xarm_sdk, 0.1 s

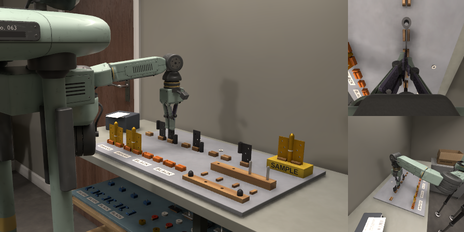R 773 147 87, 0 0 -100, 99 -10 0, 2. Base. Camera -294 -798 425, 74 64 -21, 66 -75 2
arm.set_servo_cartesian([773.3, 146.7, 86.7, -180.0, 0.2, 84.2])
arm.set_gripper_position(17)
base.move(0.0, 0.0, 0.0)

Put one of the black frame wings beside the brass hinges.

arm.set_servo_cartesian([773.3, 146.7, 94.7, -180.0, 0.2, 84.2])
arm.set_gripper_position(0)
